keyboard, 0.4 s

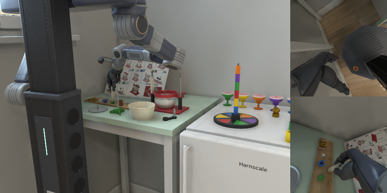R -188 286 1443, 0 100 0, -45 0 89, 8, tips 15 36 124, 24 58 125, 5 58 125, -10 40 61, -21 40 55. L -413 640 1164, -23 74 -63, -26 -67 -70, 96, tips 15 12 123, 21 -106 124, 4 -106 125, -13 -107 122, -28 -104 102. Base. Camera 1218, -1 23 97, 100 3 0

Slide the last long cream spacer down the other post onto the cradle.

R> d15 r50 s17 x8 index 0 -1 0 ring 0 0 -3 little -1 0 -2
